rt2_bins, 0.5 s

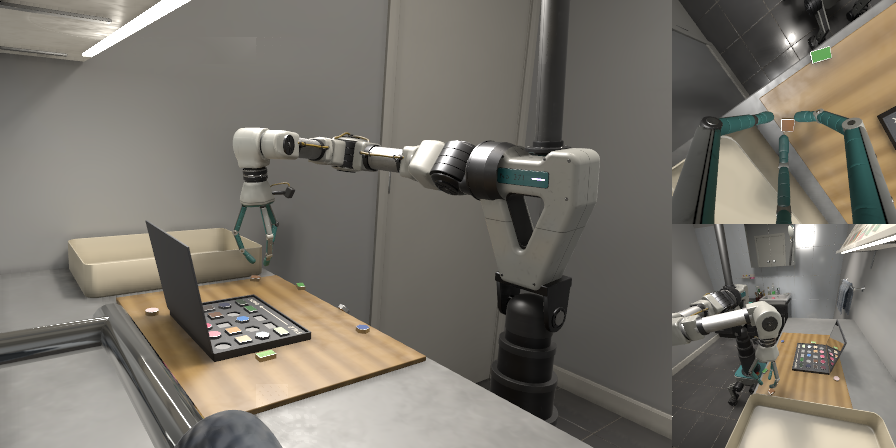R 418 -503 906, -12 -3 -99, 89 43 -12, 34, tips 0 -23 200, 20 12 199, -20 11 199. Base. Camera 968 600 1228, -57 -80 -18, -82 57 4

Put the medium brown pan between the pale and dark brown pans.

0 134 125 116 132 116 127 205 128 128 128 128 128 128 128 128 128 128 128 128
